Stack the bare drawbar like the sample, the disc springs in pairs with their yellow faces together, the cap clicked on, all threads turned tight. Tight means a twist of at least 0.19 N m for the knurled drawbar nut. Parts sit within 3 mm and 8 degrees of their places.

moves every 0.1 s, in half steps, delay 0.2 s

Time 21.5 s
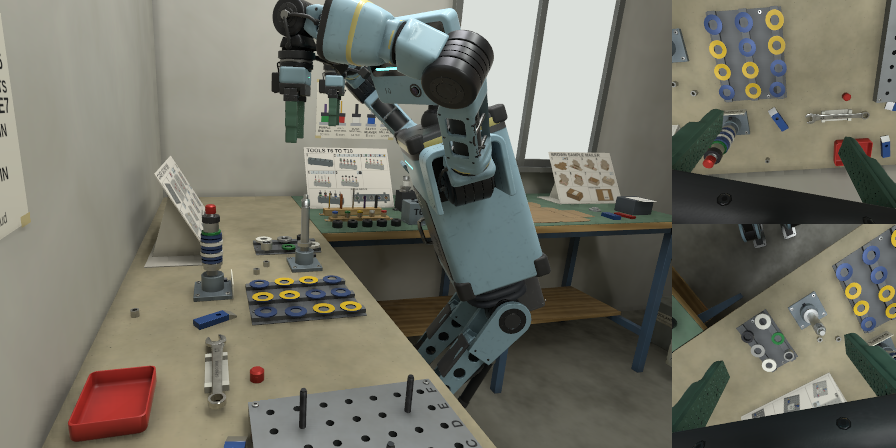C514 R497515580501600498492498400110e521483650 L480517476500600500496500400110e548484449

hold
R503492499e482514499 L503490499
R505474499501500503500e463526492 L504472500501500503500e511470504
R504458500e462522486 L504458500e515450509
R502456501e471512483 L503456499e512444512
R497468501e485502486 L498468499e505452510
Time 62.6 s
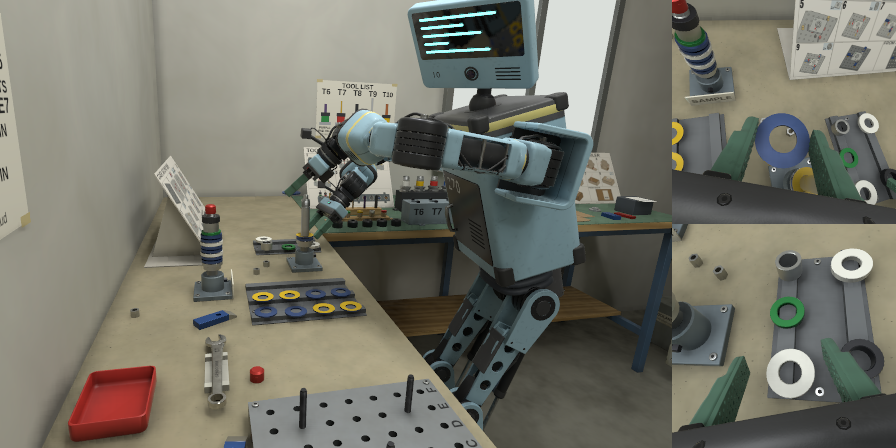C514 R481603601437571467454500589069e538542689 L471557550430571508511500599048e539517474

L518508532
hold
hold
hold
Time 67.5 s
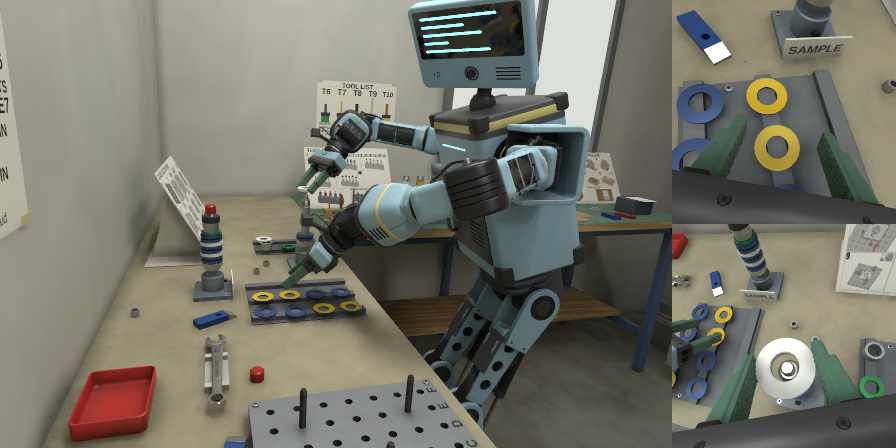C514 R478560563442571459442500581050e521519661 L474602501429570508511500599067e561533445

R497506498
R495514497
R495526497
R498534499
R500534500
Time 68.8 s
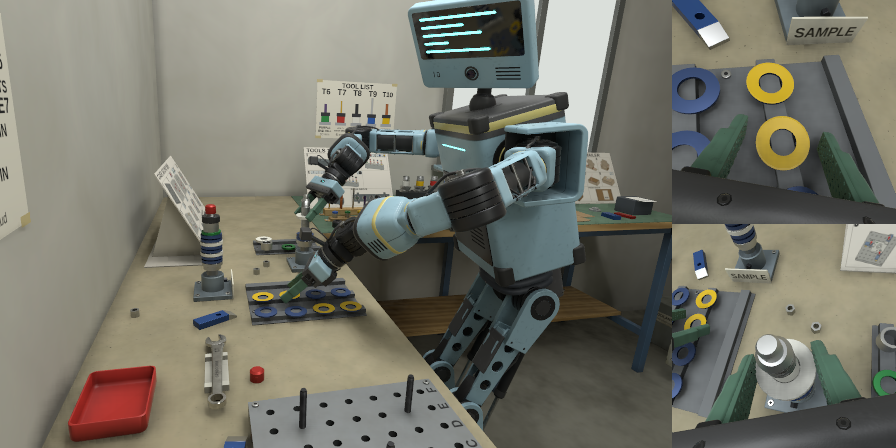C514 R477581563442571459442500581050e520532660 L473611501429570508510500599067e560539446

R500520500500500500517
R500508500
hold
hold
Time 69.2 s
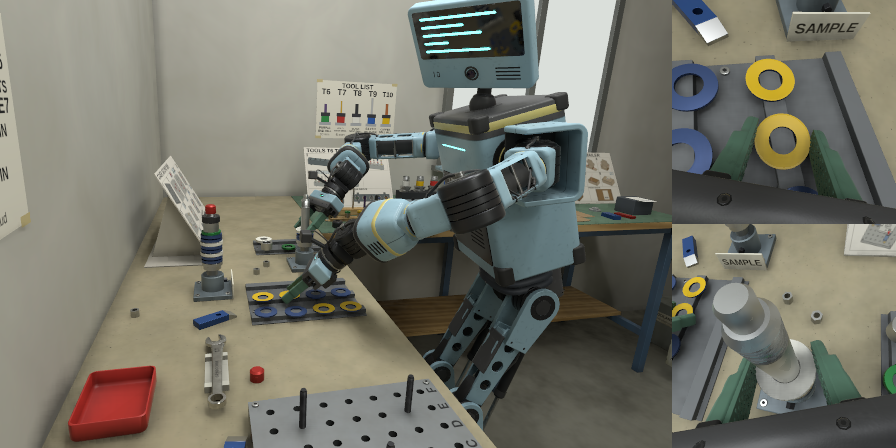C514 R477590563442570459442500581050e520537660 L473612501429570508510500599048e560539447

hold
hold
hold
hold
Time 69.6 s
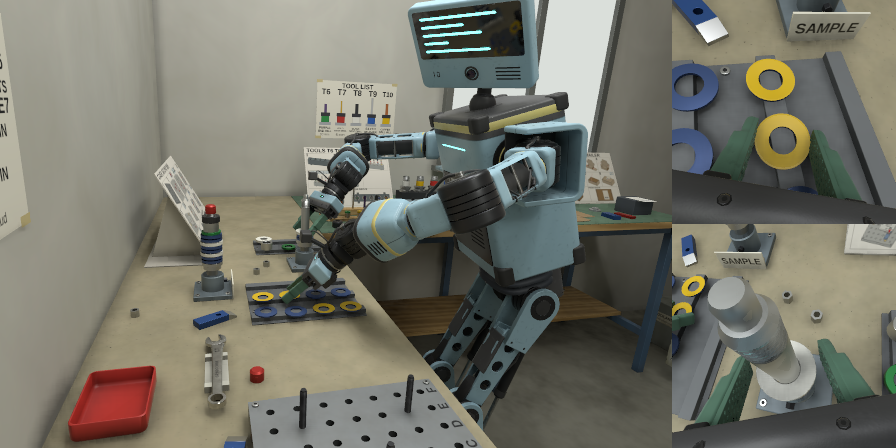C514 R477590563442571459442500581063e520537659 L473612501429570508510500599048e560539447

R518498513 L501476503
R536496529 L500452507
R548496548 L505428519
R548502564 L508416533
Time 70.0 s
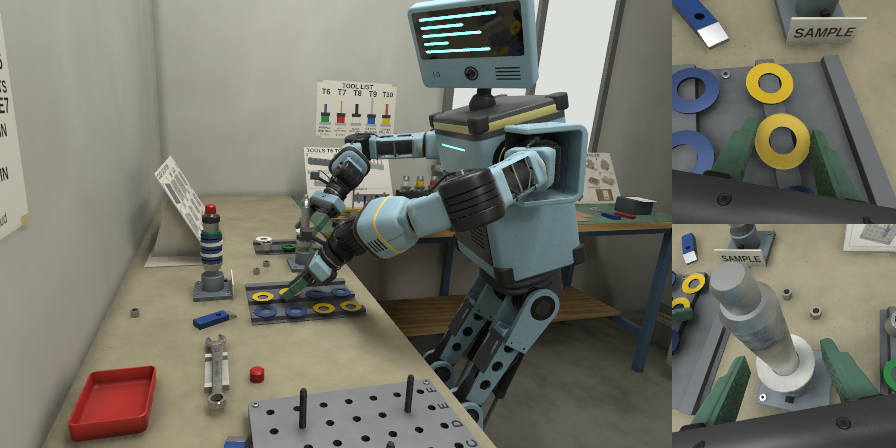C514 R479590564442571459442500581067e521537661 L473608501429570508510500599048e560538446

R510516569e529496564 L511414548
R465532570 L515418560e481452516
R436532564 L515420565
R423526559 L514420567
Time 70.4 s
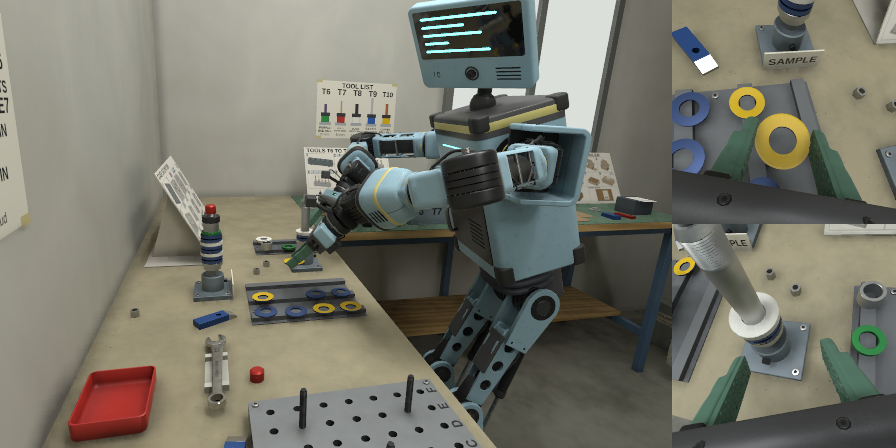C514 R485592578442570459442500581067e526537673 L476591510429570508511500599048e559529446

R419522557 L517424569
R419516557 L517422569
R419514554 L516424570
R419516554 L512428573
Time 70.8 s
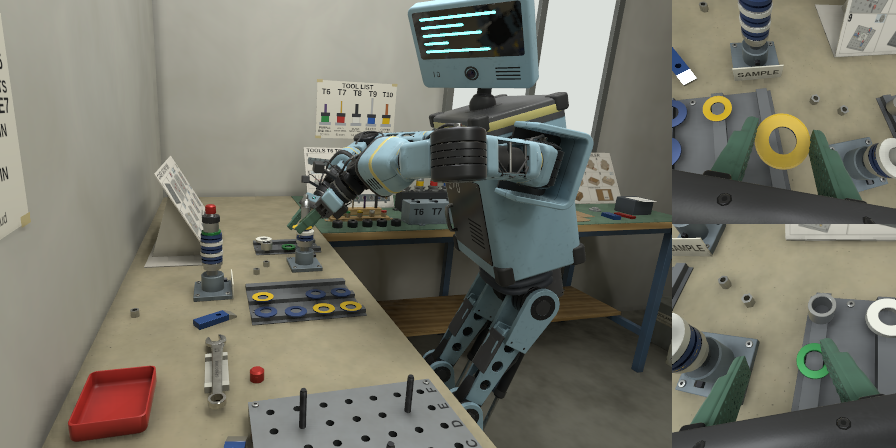C514 R470598590442571459442500581067e530536680 L479575522429570507511500599048e554520452

R418516556 L507440581e466456561
R420514552 L499454591
R431512545 L491476597
R446508535 L485494598
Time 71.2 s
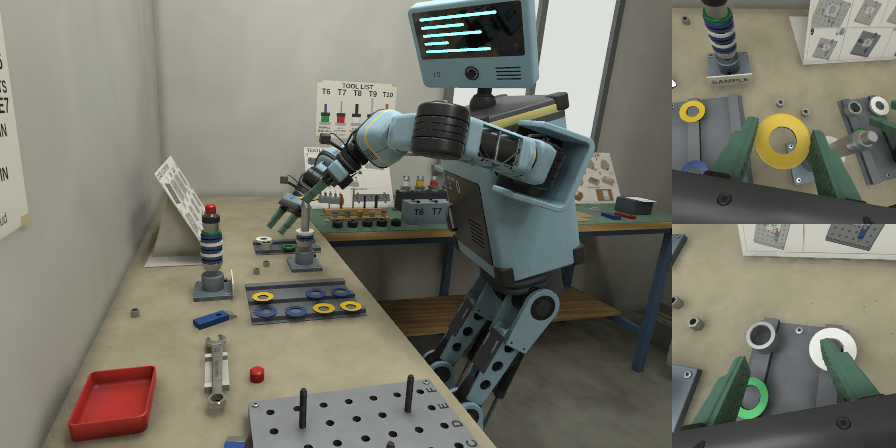C514 R450601603443571459442500581067e529534679 L482559541429570507511500599048e547510463

R472504520 L484506581
R491500507 L486510562
L492506533
hold
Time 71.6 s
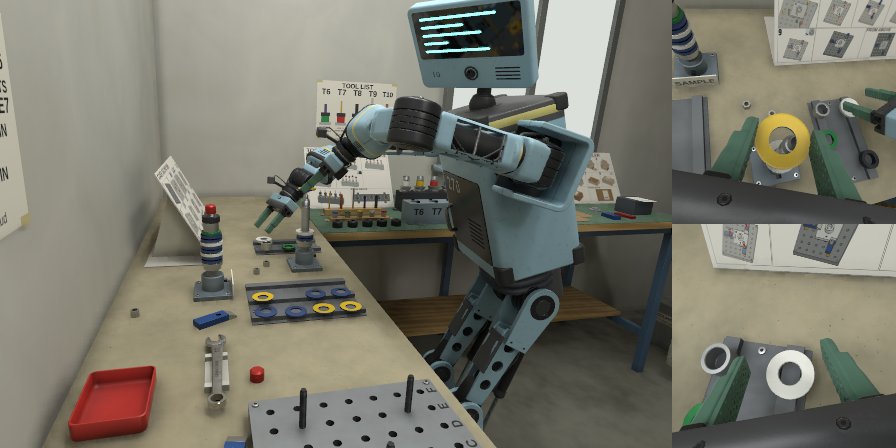C514 R441603610443571459442500581067e527532676 L479558561430571507510500599048e538508481

hold
hold
hold
hold
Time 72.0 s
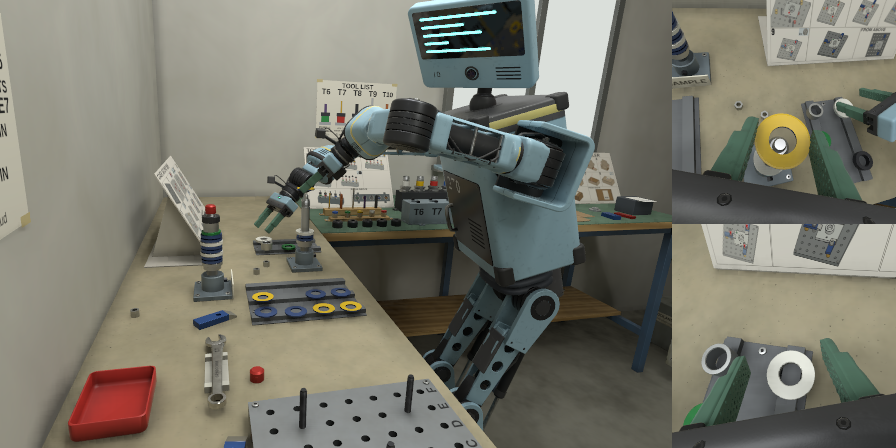C514 R441603609443571459442500581067e527532676 L478558563429570508511500599048e537509485

L500522500
L501542498
L503538499
L502520501
L500512500
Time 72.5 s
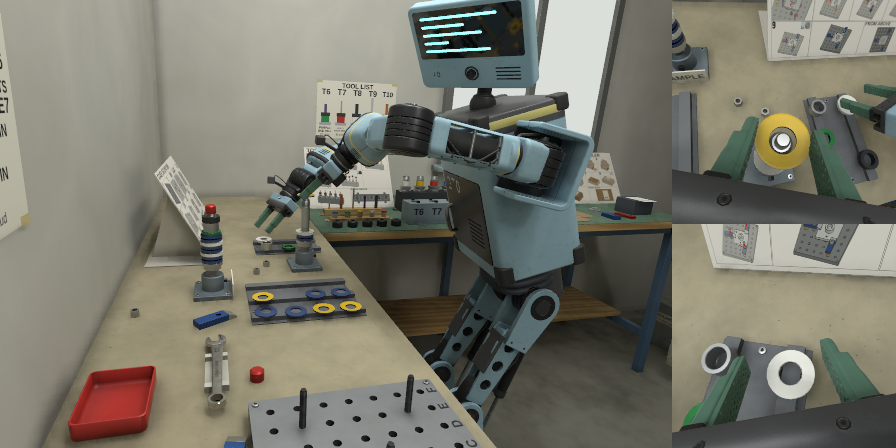C514 R441603609443571459442500581067e527532676 L478564563430571507511500599048e536512485

L500516500e499502502
L500522500
L500530500
L500538500
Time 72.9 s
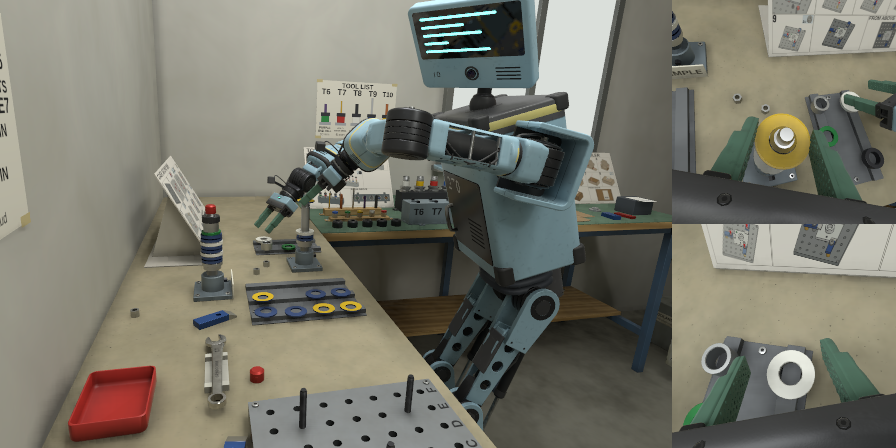C514 R441603609443571459442500581067e527532676 L478567563429570507511500599048e536514485

L500540500
L500544500
L500544500
L500544500
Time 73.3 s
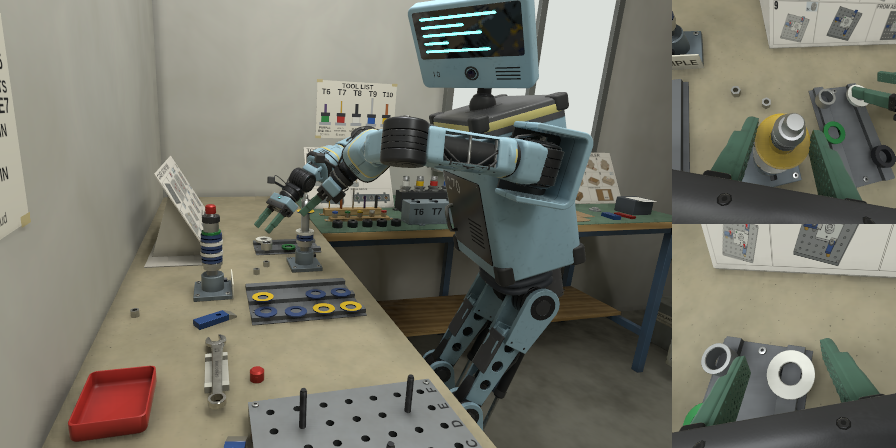C514 R441603609443571459442500581067e527532676 L478576563429570507511500599048e535518486

L501540498
L501530498
L502518501500500500516
hold
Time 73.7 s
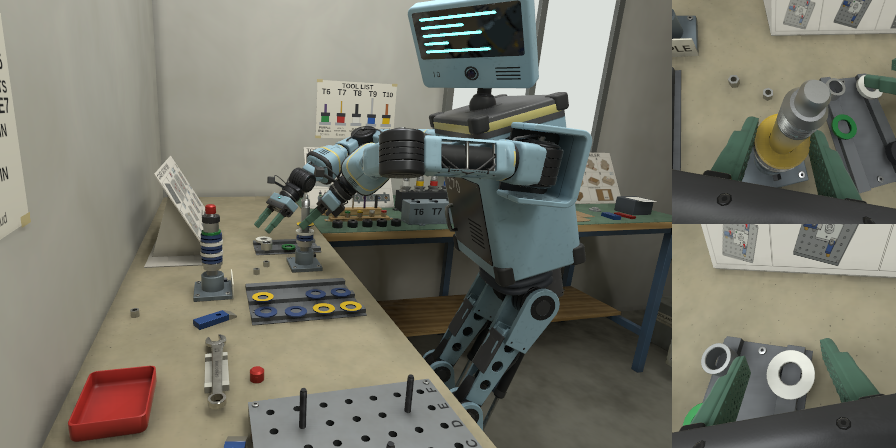C514 R441603609443571459442500581067e527532676 L478584563429570507511500599048e534524487

hold
hold
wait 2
L521498496
L543496486
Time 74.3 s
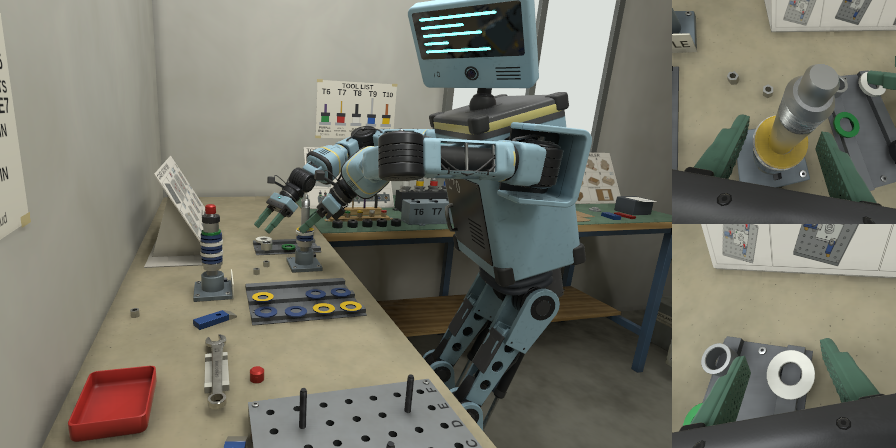C514 R441603609443571459442500581067e527532676 L478586563429570507510500599064e534525487

L557500464
L557506443e520492440
L536518421e528498426
L513526408e538506418
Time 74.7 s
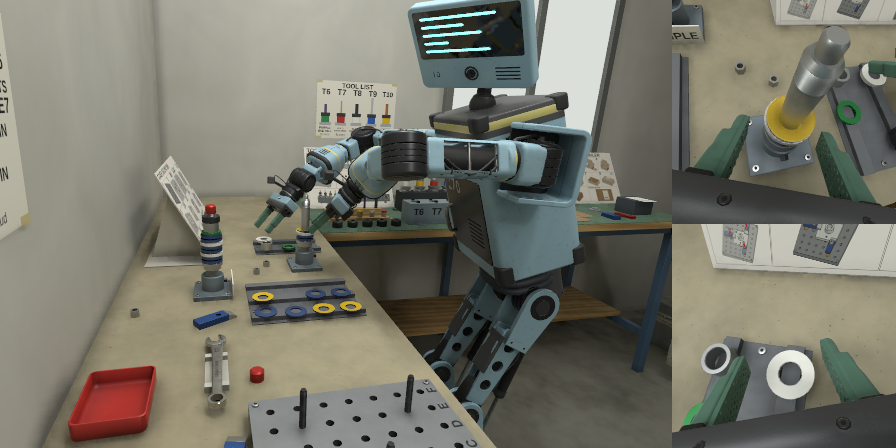C514 R441603609443571459442500581067e527532676 L486586559429570507511500599064e535525482

L500530402e545510417
L496532402e549510418
L495534404e552512424
L495532404e556510431
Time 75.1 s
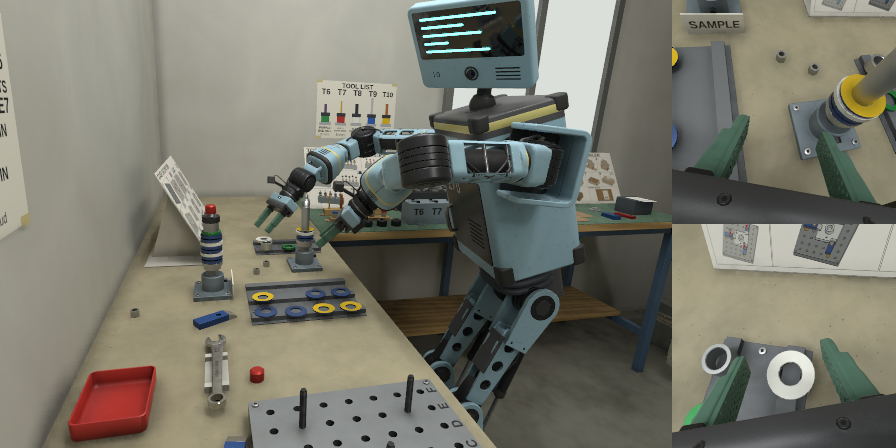C514 R441602609442571459442500581067e527532676 L491591540429570507510500599064e543525465

L493528403
L497532405
L496526418
L498520438
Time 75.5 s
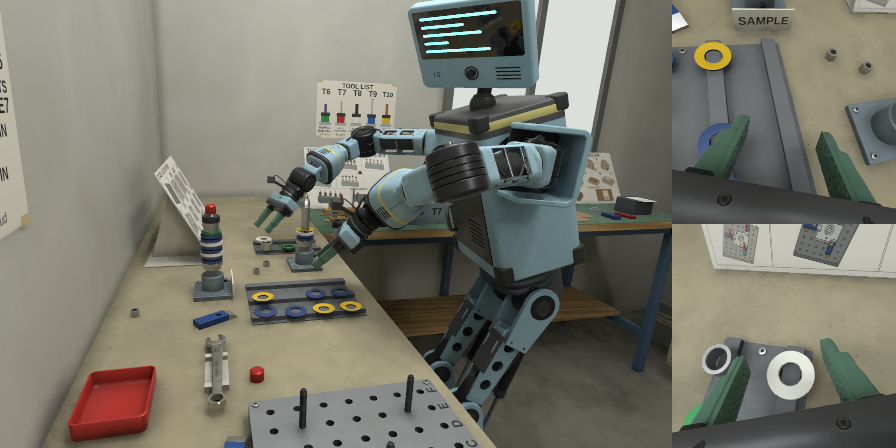C514 R441603609443571459442500581067e527532676 L490598519429570507511500599064e555528450

L499510467
L499502490
hold
hold
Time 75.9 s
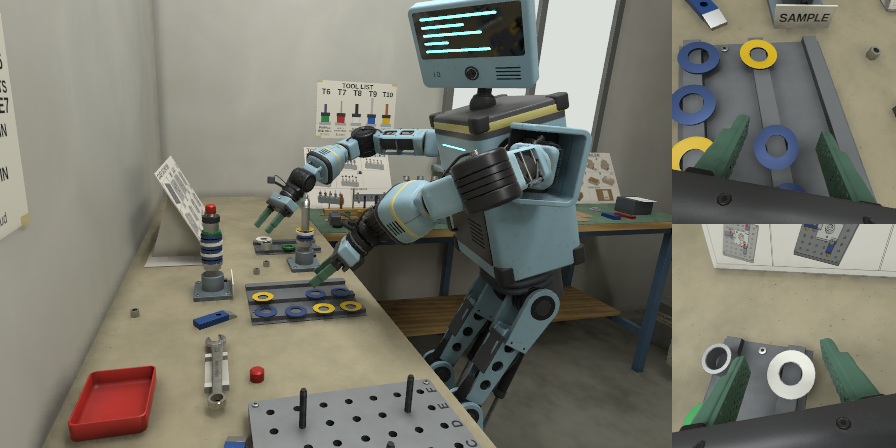C514 R441603609443571459442500581067e527532676 L489602505429570508510500599064e564529442

L500500500
hold
L499514502
L497540501
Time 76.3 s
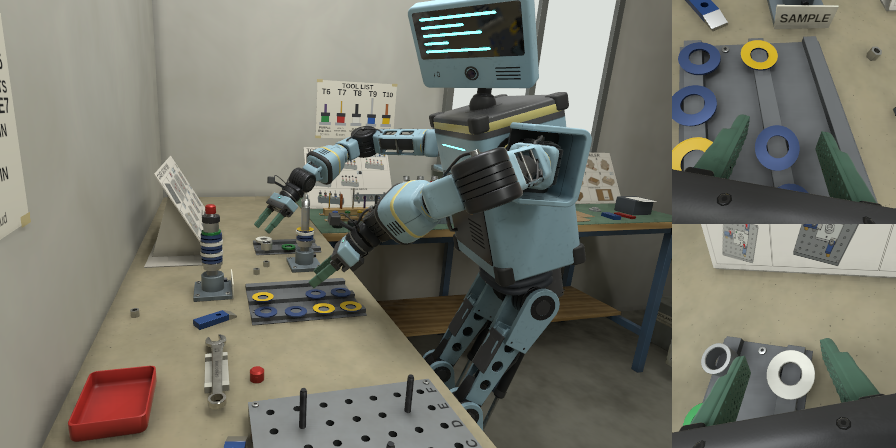C514 R441603609443571459442500581067e527532676 L489602505429570507510500599064e564529442

L497550501
L500540500
L502522501
hold
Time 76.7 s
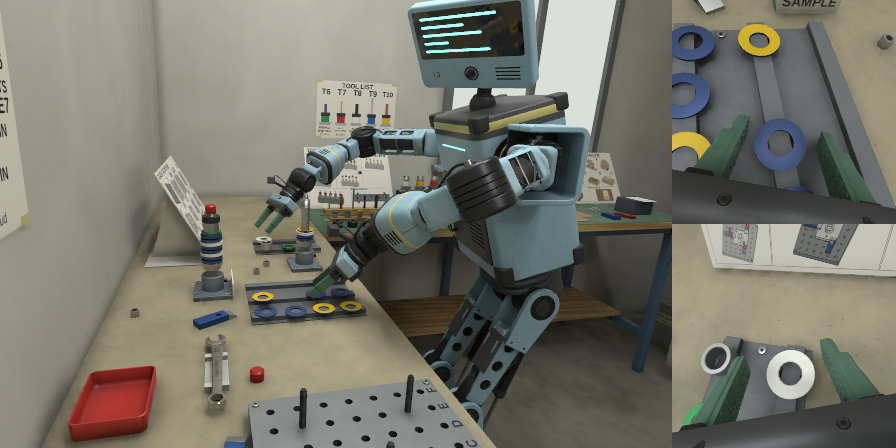C514 R441603609443571459442500581067e527532676 L489610505429570507510500599064e563533444

L500502500
L500500500500502500471
hold
L500500500
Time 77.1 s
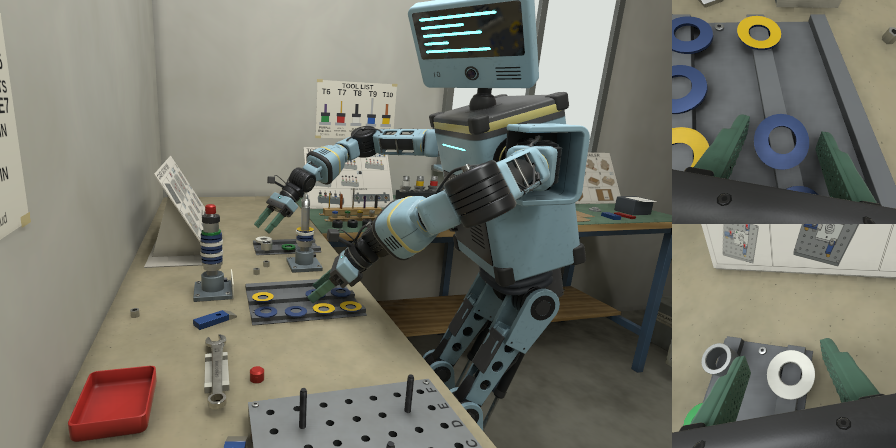C514 R441603609443571459442500581067e527532676 L489612505429570507510500599064e562535444

hold
hold
hold
L500480500
L500454500
